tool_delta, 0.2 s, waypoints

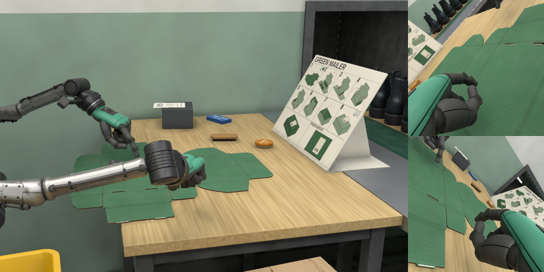R -42 414 930, 18 91 38, 12 -40 91, 0, tips 33 78 94, 28 110 121, 6 40 64, -10 38 59, -22 38 55. L -237 424 1239, 14 99 -6, -94 15 32, 0, tips 32 -78 95, 29 -109 122, 6 -40 64, -10 -38 59, -22 -37 55. Base. Camera 1211, 0 29 96, 100 0 0

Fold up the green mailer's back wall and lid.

R466487506498500488500t500500500i500499500m500500500r500499500l500500500 L549482493491496484500t500500500i500500500m500500500r500500500l500500501 B500500500
